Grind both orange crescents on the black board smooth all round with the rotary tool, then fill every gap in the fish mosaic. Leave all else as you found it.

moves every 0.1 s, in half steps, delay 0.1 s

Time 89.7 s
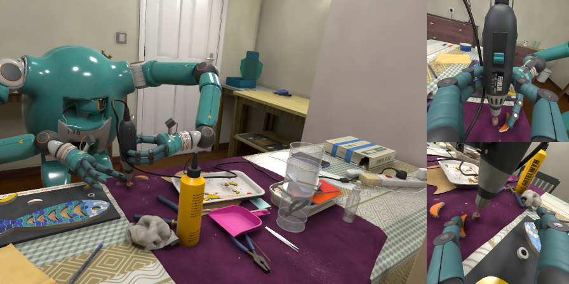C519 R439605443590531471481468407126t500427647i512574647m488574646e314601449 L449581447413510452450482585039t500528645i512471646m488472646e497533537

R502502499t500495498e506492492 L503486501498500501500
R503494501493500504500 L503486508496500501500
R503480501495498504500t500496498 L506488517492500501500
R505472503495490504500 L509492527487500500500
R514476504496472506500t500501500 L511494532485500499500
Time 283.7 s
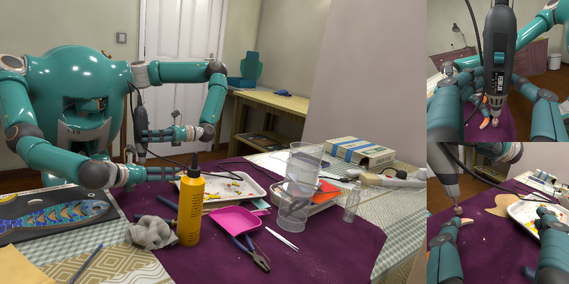C519 R467605459549532581586468460126t500425645i512574647m488574646e376583452 L449581484413498450452524584039t500528645i512472646m488472646e507534569

L514498497
L522498497
L530496496
Rt500494497 L529496492
L521498487
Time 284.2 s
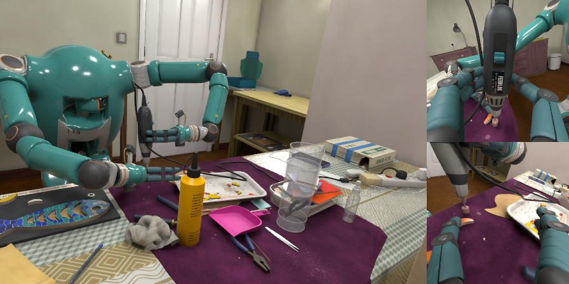C519 R467605459549532581586468460126t500425646i512574647m488574646e376583452 L454581483413498450452524584039t500528645i512472646m488472646e507534570

L513500481e497498480
L508500478
L506500479
L506502479
L503502484
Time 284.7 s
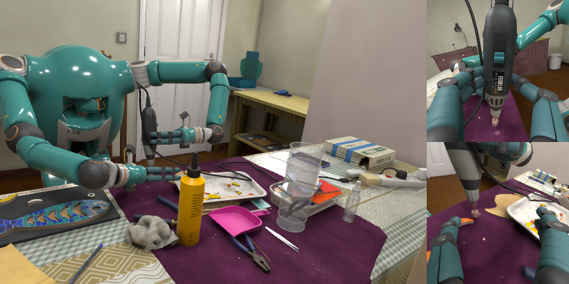C519 R467605459549532581586468460126t500425645i512574647m488574646e376583452 L457581479413498451452524584039t500528645i512472646m488472646e507534565

L499500490
L496500495
L495500497
Rt500494498 L495500497
L497498499
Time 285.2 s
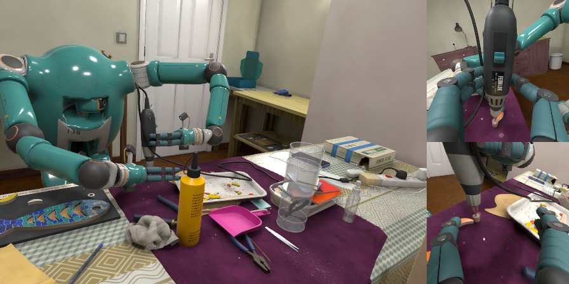C519 R467605459549532581586468460126t500425645i512574647m488574646e376583452 L457581476413498450452524584039t500528645i512472646m488472646e506534563

L497498499
Rt500494497
hold
hold
hold
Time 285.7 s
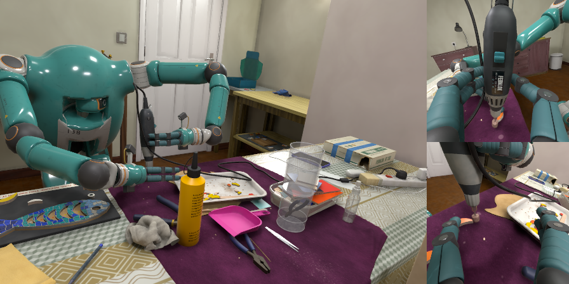C519 R467605459549532581586468460126t500424645i512574647m488574646e376583452 L456581476413498450451524584039t500528645i512472646m488472646e506534563

hold
Rt500495498
hold
Rt500496498 L500500500
hold
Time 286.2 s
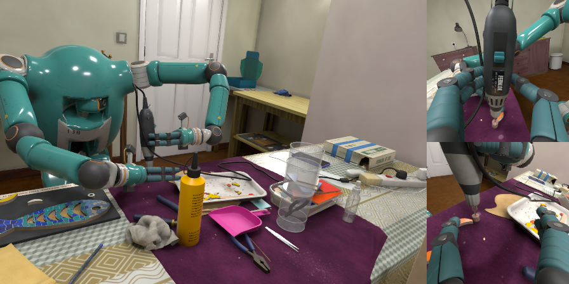C519 R467605459549532581586468460126t500424645i512574647m488574646e376583452 L456581476413498450451524584039t500528645i512472646m488472646e506534563

hold
hold
Rt500497499 L501498502
hold
hold
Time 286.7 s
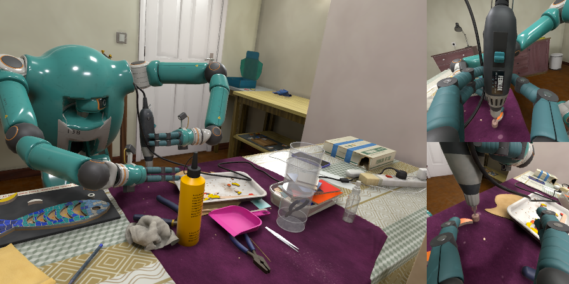C519 R467605459549532581586468460126t500424645i512574647m488574646e376583452 L456581477413498450451524584039t500528645i512472646m488472646e506534564

hold
L500500500
hold
L498500501
hold
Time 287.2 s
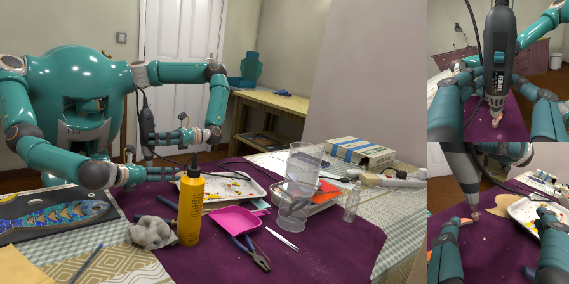C519 R467605459549532581586468460126t500424645i512574647m488574646e376583452 L456581477413498450452524584039t500528645i512472646m488472646e507534564

L498500501
Rt500497498
L498500501
hold
Rt500497499
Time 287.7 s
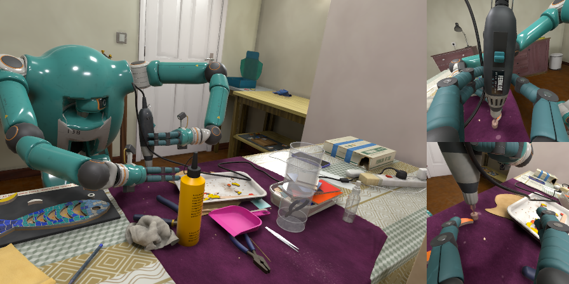C519 R467605459549532581586468460126t500425645i512574647m488574646e376583452 L455581478413498450451524584039t500528645i512472646m488472646e507534564

L499498498
L497498499
hold
L500500500
L500500500
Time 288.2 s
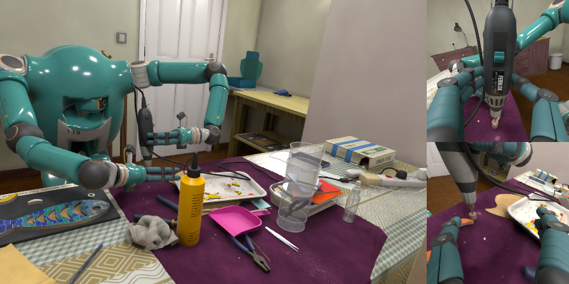C519 R466605459549532581586468461126t500425646i512574647m488574646e376582452 L455581478413498450451524584039t500528645i512472646m488472646e507534564

hold
Rt500496498
L498498501
Rt500495498
hold
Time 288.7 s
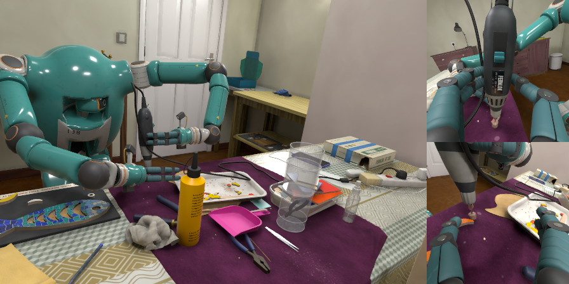C519 R467605459549532581586468461126t500426645i512574647m488574646e376582452 L455581478413498450451524584039t500528645i512472646m488472646e507534565

Rt500496499 L499500498
hold
hold
L498500501
hold
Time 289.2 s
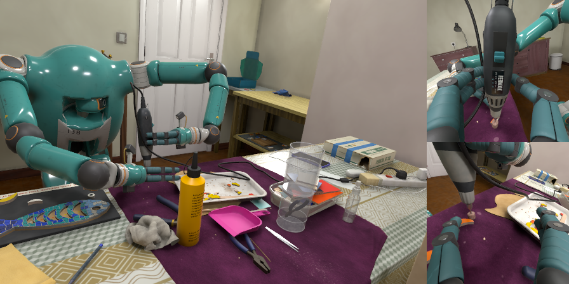C519 R467604459549532581586468461126t500425646i512574647m488574646e376582452 L454581478413498450451524584039t500528645i512472646m488472646e507534565

hold
hold
L499498498
hold
hold
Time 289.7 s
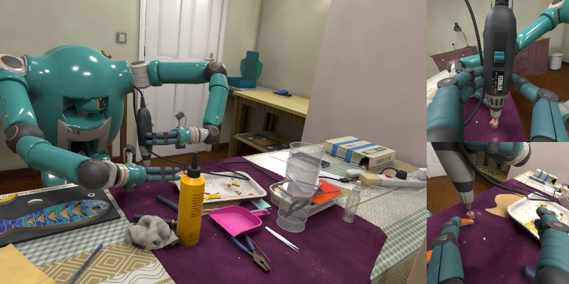C519 R467604459549532581586468461126t500425646i512574647m488574646e376582452 L454581478413498450451524584039t500528645i512472646m488472646e507534565

Rt500495498
hold
hold
hold
hold
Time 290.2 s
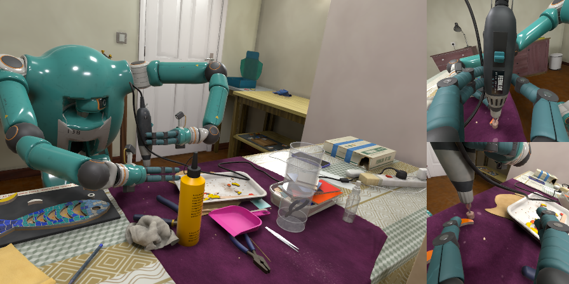C519 R467604459549532581586468461126t500425646i512574647m488574646e376582452 L453581478413498450451524584039t500528645i512472646m488472646e507534565

Rt500495497 L501500497
L503500495
L501500496
hold
hold
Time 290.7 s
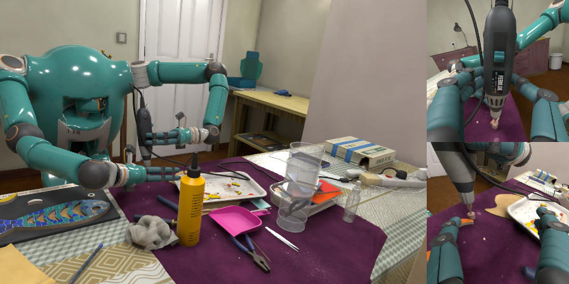C519 R467605459549532581586468460126t500425645i512574647m488574646e376582452 L454581478413499450451524584039t500528645i512472646m488472646e507534565

L498498501
hold
hold
L499500498
Rt500496499
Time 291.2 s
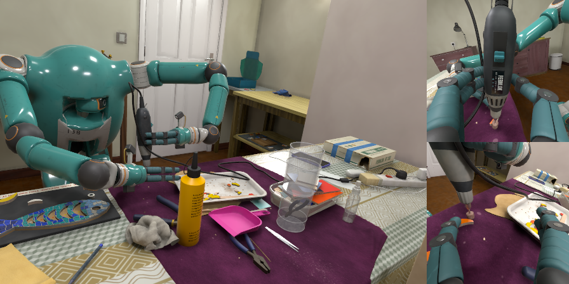C519 R467605459549532581586468460126t500425645i512574647m488574646e376582452 L453581478413499450451524584039t500528645i512472646m488472646e507534565

L497500499
hold
hold
L500498500
L498498501
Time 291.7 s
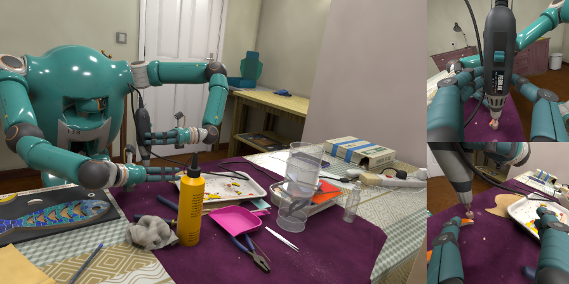C519 R467604459549532581586468460126t500425646i512574647m488574646e376582452 L453581478413499450451524584039t500528645i512472646m488472646e507534565

hold
hold
L499500498
L497500499
hold
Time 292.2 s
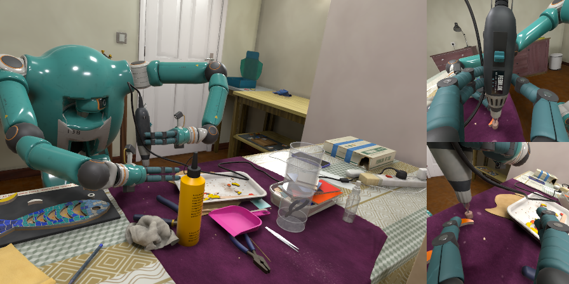C519 R467604459549532581586468461126t500425646i512574647m488574646e376582452 L452581478413499450451524584039t500528645i512472646m488472646e507534565

L497498499
Rt500495498
hold
L500498500
Rt500495497 L498498501
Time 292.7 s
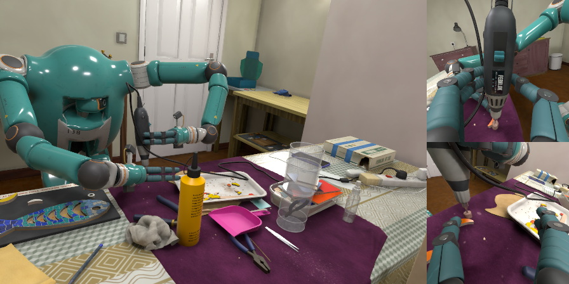C519 R467604459549532581586468461126t500425646i512574647m488574646e376582452 L452581479413499450451524584039t500528645i512472646m488472646e507534565

hold
L499500498
L499500498
L497500499
hold
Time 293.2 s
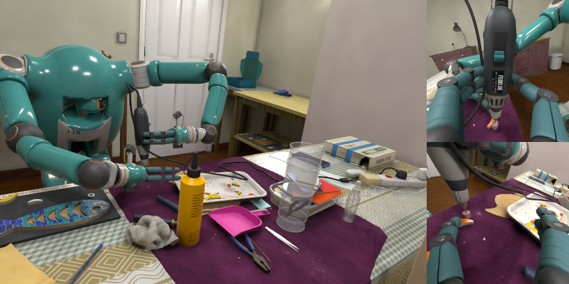C519 R467605459549532581586468460126t500425645i512574647m488574646e376582452 L451581479413499450451524584039t500528645i512472646m488472646e507534565

hold
L497498499
Rt500496499
hold
Rt500497499 L499500498
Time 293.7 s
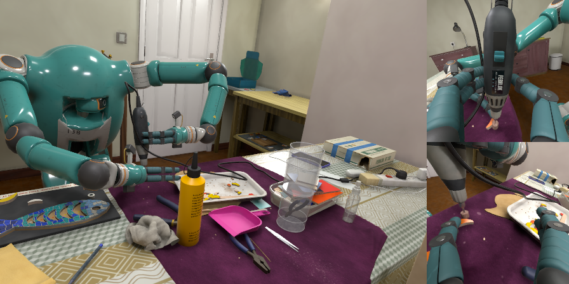C519 R467605459549532581586468460126t500425645i512574647m488574646e376583452 L451581479413499450451524584039t500528645i512472646m488472646e507534565

L497500499
hold
hold
hold
hold
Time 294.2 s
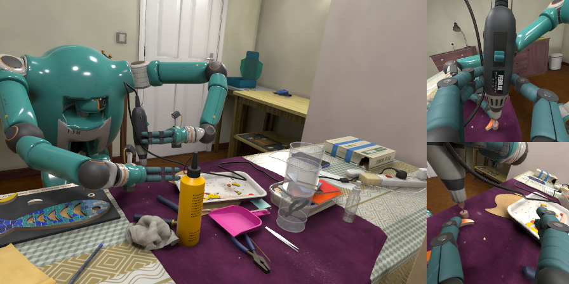C519 R466605459549532581586468461126t500426646i512574647m488574646e376582452 L450581479413499450451524584039t500528645i512472646m488472646e507534565

hold
Rt500497499
hold
hold
hold
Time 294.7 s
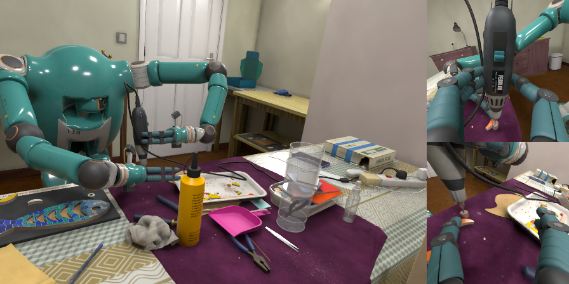C519 R466605459549532581586468461126t500426646i512574647m488574646e376582452 L450581479413499450451524584039t500528645i512472646m488472646e507534565

hold
hold
L499500498
L497500499
hold
